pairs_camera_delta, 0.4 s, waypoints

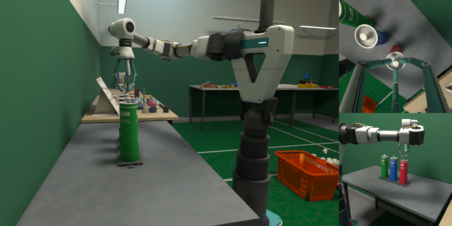R -215 -115 1077, -2 98 19, -42 -18 89, 26, tips 0 -18 199, 17 9 199, -17 10 199. Base. Camera 374, 2 -98 -20

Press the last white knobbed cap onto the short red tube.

position x=+0 y=-8 z=-1 rotation rx=+0.1 ry=+0.0 rz=-0.1 grip=+1 thumb thumb_x=+0 thumb_y=+0 thumb_z=+0 index index_x=+1 index_y=+0 index_z=+0 middle middle_x=+1 middle_y=-1 middle_z=+0 | base forward=+0 left=+0 turn_left=+0.0
